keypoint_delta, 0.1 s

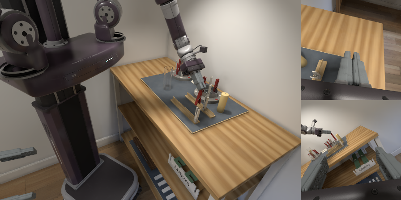R -280 389 245, 93 7 36, 31 38 -87, 94. L 231 392 667, 38 65 -66, -86 -1 -51, 5. Base. Camera 1408, 1 57 82, 100 -2 0

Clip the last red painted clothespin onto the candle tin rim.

R500500500500500500500500500 L508469508521506516510507516 B500500500
